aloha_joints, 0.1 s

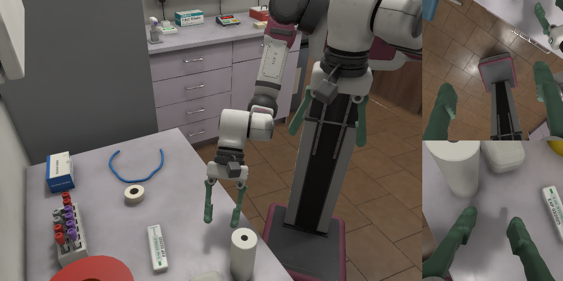R joints 26 6 91 6 -77 2, 583 -244 952, 61 6 -79, 10 -100 0, 42. L joints 94 -5 27 -161 113 -149, 523 -69 1177, 0 0 -100, 0 -100 0, 100. Torso joints 849. Camera 1023 -117 1484, -77 -26 -58, -32 95 -1
[1.642, -0.087, 0.474, -2.810, 1.974, -2.602, 1.00, 0.450, 0.100, 1.582, 0.103, -1.352, 0.042, 0.42, 0.849]

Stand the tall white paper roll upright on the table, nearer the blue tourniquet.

[1.641, -0.087, 0.477, -2.811, 1.975, -2.602, 1.00, 0.448, 0.099, 1.590, 0.126, -1.349, 0.011, 0.82, 0.849]
